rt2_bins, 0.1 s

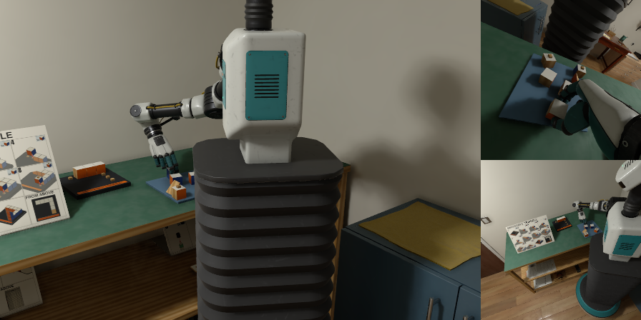R 223 -548 39, -20 -6 -98, -31 95 1, 31, tips 15 24 124, 24 70 126, 6 70 125, -10 40 63, -21 39 57. Base. Camera 158 1110 639, -11 -94 -32, -99 11 1

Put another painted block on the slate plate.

0 130 128 138 128 127 126 212 128 128 128 128 128 128 128 128 128 128 128 127 128 128 128 128 128 128
